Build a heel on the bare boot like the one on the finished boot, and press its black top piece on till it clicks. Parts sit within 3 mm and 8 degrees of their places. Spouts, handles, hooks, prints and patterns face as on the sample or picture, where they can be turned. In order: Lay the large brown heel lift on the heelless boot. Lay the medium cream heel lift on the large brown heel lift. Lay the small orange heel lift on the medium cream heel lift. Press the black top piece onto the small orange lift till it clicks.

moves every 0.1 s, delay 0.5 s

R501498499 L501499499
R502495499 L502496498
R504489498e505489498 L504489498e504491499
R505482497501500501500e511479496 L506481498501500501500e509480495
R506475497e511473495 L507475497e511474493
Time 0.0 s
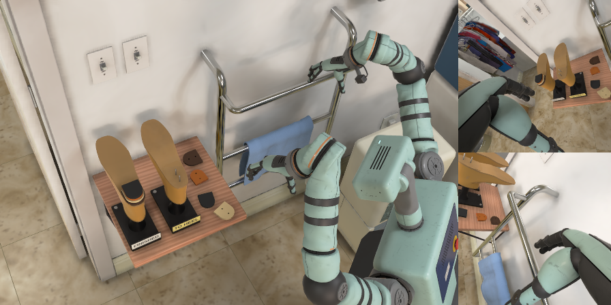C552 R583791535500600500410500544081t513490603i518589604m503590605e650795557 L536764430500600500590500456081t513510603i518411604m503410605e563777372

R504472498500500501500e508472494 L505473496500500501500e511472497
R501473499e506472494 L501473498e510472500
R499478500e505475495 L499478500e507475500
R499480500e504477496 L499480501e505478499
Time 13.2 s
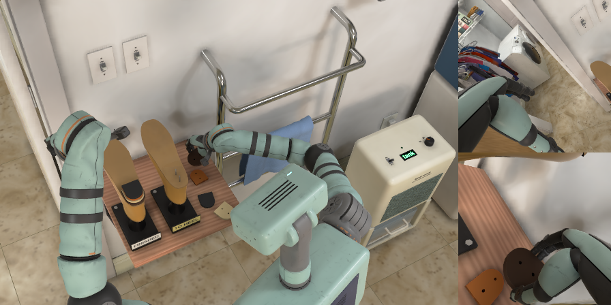C552 R491863522499600502426498567054t513505604i518571605m503572605e582825494 L432727414500600500573500431081t513510603i518411604m503410605e452731341

R502466479499482499500
R498466479499482500500
R495467479499482500500t500517499m500495500
R493469479500482500500
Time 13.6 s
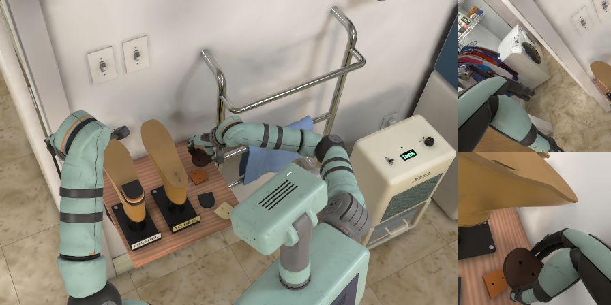C552 R494849513498600502410498544054t513505604i518571605m503572605e588817497 L432727414500600500573500431081t513510603i518411604m503410605e452731341

R492471479500482500500
R491476480499484500500
R490482483499487500500
R493488488500491500500
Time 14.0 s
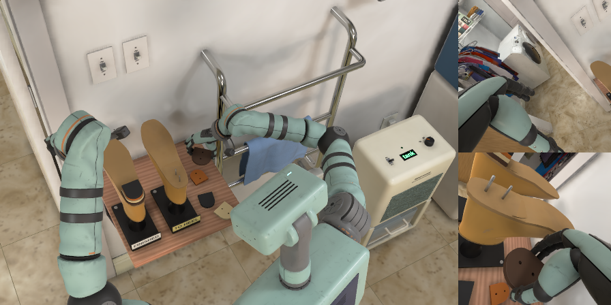C552 R493835504498600500402498518054t512505604i518571605m503572605e587810499 L432727414500600500573500431081t513510603i518411604m503410605e452731342

R496493492500494500500
R499496496
R500498498
R501498499
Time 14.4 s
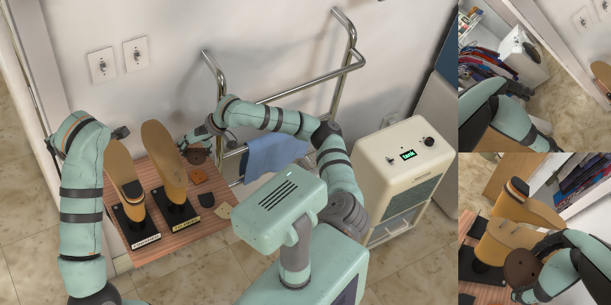C552 R488825496498600500400498494054t512505604i518571605m503572605e581806500 L432727414500600500573500431081t513510603i518411604m503410605e452731342

hold
R500498499500499500500
R498497497500498500500
R496495494500496500500
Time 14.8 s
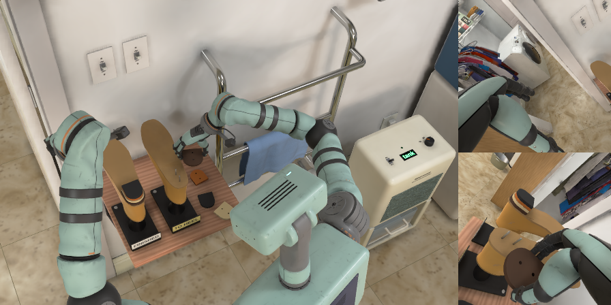C552 R487824494498600500401498489054t512505604i518571605m503572605e579806500 L432727414500600500573500431081t513510603i518411604m503410605e452731341

R492493489500492500500
R488492484500488500500
R485494482500487500500
R485497481501487500500
R488501483501488500500
